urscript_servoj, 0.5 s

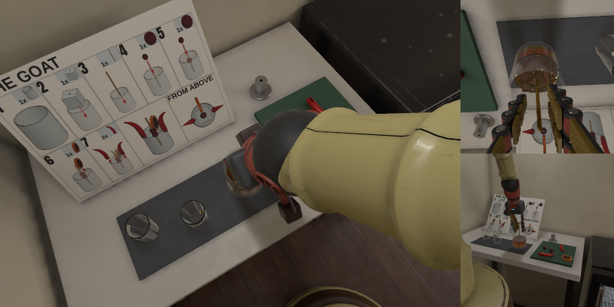R joints -25 -2 51 93 -14 15 22, 572 238 108, 39 11 -91, -29 96 0, 30. Torso joints 258. Camera 366 274 610, 41 -3 -91, -21 -97 -7
servoj([-0.4426, -0.0384, 0.8972, 1.6162, -0.2499, 0.2570, 0.3821])
rq_move(197)
set_torso([0.258])

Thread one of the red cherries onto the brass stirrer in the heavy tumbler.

servoj([-0.3707, -0.0763, 0.7482, 1.6310, -0.0462, 0.4806, 0.0923])
rq_move(185)
